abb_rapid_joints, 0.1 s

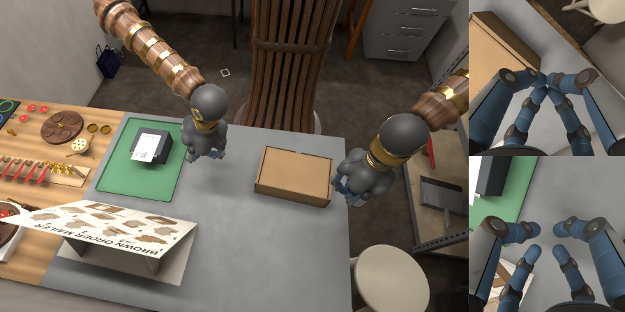R joints 39 90 -108 97 88 -89 -9, 653 -247 171, -17 -24 -96, 37 89 -28, 32, tips 0 -26 179, 26 0 178, 0 26 178, -25 0 178. L joints 32 104 -125 92 106 -55 -44, 727 203 164, 0 -1 -100, 6 100 -1, 4, tips 0 12 177, 13 0 177, 0 -12 177, -14 0 177. Torso joints 412. Base. Camera 1058 -45 862, -49 -12 -86, -18 98 -4
T_ROB_R: MoveAbsJ [38.9,89.9,-108.3,96.9,88.2,-88.6,-8.7], vmax, fine, tool0;
T_ROB_R: g_MoveTo 31.9;
T_ROB_R: Set_thumb [0.0,-26.0,178.5];
T_ROB_R: Set_index [25.6,0.0,178.2];
T_ROB_R: Set_middle [0.2,25.5,178.4];
T_ROB_R: Set_ring [-25.3,-0.1,178.3];
T_ROB_L: MoveAbsJ [32.4,104.1,-125.2,92.2,106.2,-54.6,-43.5], vmax, fine, tool0;
T_ROB_L: g_MoveTo 4.4;
T_ROB_L: Set_thumb [0.0,12.2,177.2];
T_ROB_L: Set_index [13.0,0.0,176.9];
T_ROB_L: Set_middle [-0.2,-11.8,176.6];
T_ROB_L: Set_ring [-13.6,0.5,176.6];
Set_torso [412.2];
Set_base [0.0,0.0,0.0];

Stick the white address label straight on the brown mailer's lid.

T_ROB_R: MoveAbsJ [37.5,89.6,-110.7,87.5,91.1,-92.8,-21.4], vmax, fine, tool0;
T_ROB_R: g_MoveTo 32.5;
T_ROB_R: Set_thumb [0.0,-26.1,178.6];
T_ROB_R: Set_index [26.1,0.1,178.4];
T_ROB_R: Set_middle [0.2,26.0,178.6];
T_ROB_R: Set_ring [-25.7,0.0,178.5];
T_ROB_L: MoveAbsJ [32.5,104.4,-125.3,92.7,105.5,-54.7,-44.1], vmax, fine, tool0;
T_ROB_L: g_MoveTo 12.2;
T_ROB_L: Set_thumb [0.0,16.2,179.2];
T_ROB_L: Set_index [16.2,0.0,178.8];
T_ROB_L: Set_middle [-0.2,-15.1,179.0];
T_ROB_L: Set_ring [-15.6,0.5,178.5];
Set_base [0.0,-0.1,0.0];
